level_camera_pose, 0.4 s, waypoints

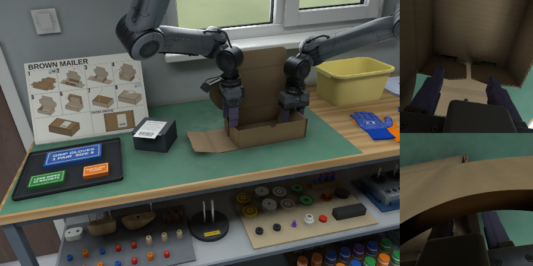R 304 555 1023, -1 100 0, 97 1 24, 44. L 76 497 974, -1 100 0, 21 0 -98, 65. Base. Camera 1376, -3 49 87, 100 6 0
R576639506499600500597501524044 L519624494499600500521500402065 B500500500

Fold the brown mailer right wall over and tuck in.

R576639506499600500597501524022 L519626493499600498521498402066
